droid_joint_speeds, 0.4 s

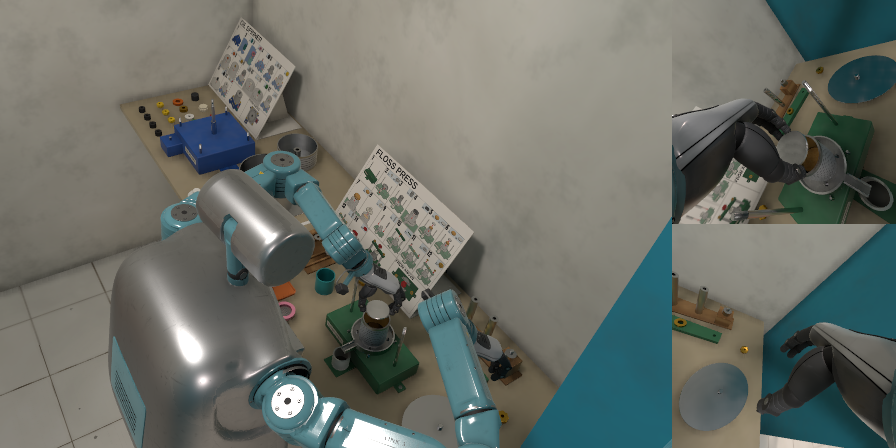R joints 124 63 -93 130 72 -101 92, 463 -294 278, -1 -2 -100, 87 -50 0, 80, tips 15 -1 124, 24 94 125, 7 94 125. L joints 97 24 -88 121 52 -77 70, 458 -9 169, 1 -1 -100, -87 50 -1, 53, tips 15 -11 125, 24 -80 126, 6 -79 126. Torso joints 234. Base. Camera -200 -653 1264, 45 58 -68, 84 -53 10

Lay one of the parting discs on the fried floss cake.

[0.00, 0.00, 0.00, 0.00, 0.00, 0.00, 0.00, 0.16, 0.000, 0.000, 0.000, 0.000, 0.000, 0.000, 0.000, 0.000, 0.000, -0.05, 0.00, -0.04, -0.02, -0.07, 0.03, 0.00, 0.60, 0.000, 0.000, 0.000, 0.000, 0.000, 0.000, 0.000, 0.000, 0.000, 0.000, 0.000, 0.000, 0.000]
